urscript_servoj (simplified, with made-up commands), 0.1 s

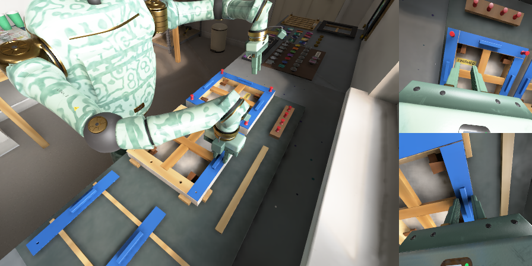R joints 89 6 -74 61 112 -119 3, 597 -40 65, 0 0 -100, 100 -1 0, 27. L joints 96 67 -74 105 120 -112 73, 523 368 163, 22 0 -98, -1 -100 0, 26. Torso joints 255. Base. Camera 720 -350 562, -36 54 -76, 82 57 1
right: servoj([1.5454, 0.1109, -1.2926, 1.0638, 1.9565, -2.0758, 0.0447])
right: rq_move(193)
left: servoj([1.6814, 1.1717, -1.2906, 1.8387, 2.0935, -1.9518, 1.2797])
left: rq_move(195)
set_torso([0.255])
set_base([0.000, 0.000, 0.0000])

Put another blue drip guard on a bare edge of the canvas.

right: servoj([1.5467, 0.1088, -1.2931, 1.0577, 1.9597, -2.0787, 0.0432])
left: servoj([1.6805, 1.1716, -1.2908, 1.8384, 2.0924, -1.9508, 1.2791])
